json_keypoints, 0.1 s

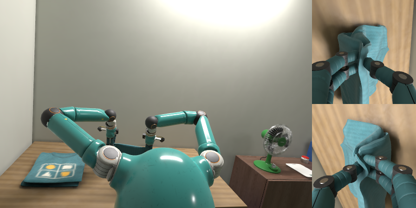R 446 -22 163, 44 -15 -89, -84 29 -46, 0, tips 0 -8 145, 12 7 146, -12 8 146. L 523 200 162, 44 -16 -89, 84 -30 46, 3, tips 0 6 144, 12 -14 147, -12 -13 146. Base. Camera -677 250 669, 96 -23 -18, -21 -97 14
{"right": {"points": [393.3, -4.0, 268.9, 454.4, -24.6, 167.2, 437.7, -18.9, 157.9], "thumb": [0.0, -8.2, 144.8], "index": [11.5, 7.1, 146.2], "middle": [-11.5, 8.1, 146.0]}, "left": {"points": [470.3, 218.9, 268.1, 532.1, 196.3, 167.1, 512.9, 203.1, 156.5], "thumb": [0.0, 6.2, 144.4], "index": [11.5, -14.4, 146.5], "middle": [-11.5, -13.1, 146.3]}, "base": [0.0, 0.0, 0.000]}

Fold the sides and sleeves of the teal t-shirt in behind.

{"right": {"points": [381.8, 0.0, 254.0, 438.7, -19.2, 149.6, 421.6, -13.3, 141.1], "thumb": [0.0, 13.5, 132.8], "index": [11.5, -9.3, 138.1], "middle": [-11.5, -7.0, 138.9]}, "left": {"points": [458.9, 222.9, 252.2, 515.2, 202.2, 147.8, 498.1, 208.2, 139.3], "thumb": [0.0, -14.3, 133.0], "index": [11.5, 2.6, 139.1], "middle": [-11.5, 3.9, 138.7]}, "base": [0.0, 0.1, 0.000]}
